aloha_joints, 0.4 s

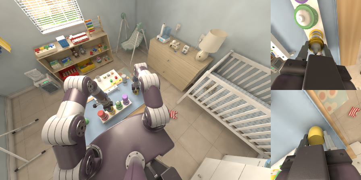R joints 17 68 30 62 1 20 4, 464 -313 40, 0 0 -100, -37 -93 -1, 52. L joints -28 43 32 94 1 11 -84, 372 19 143, 0 0 -100, -94 35 0, 47. Torso joints 859. Base. Camera -2 -37 940, 46 -26 -85, -50 -87 0
[-0.491, 0.752, 0.558, 1.646, 0.024, 0.187, -1.466, 0.50, 0.297, 1.179, 0.531, 1.088, 0.010, 0.343, 0.078, 0.56, 0.859, 0.000, 0.000, 0.000]

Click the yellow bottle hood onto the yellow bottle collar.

[-0.490, 0.767, 0.560, 1.642, 0.027, 0.157, -2.327, 0.40, 0.297, 1.180, 0.529, 1.087, 0.010, 0.345, 0.078, 0.53, 0.858, 0.000, 0.000, 0.000]
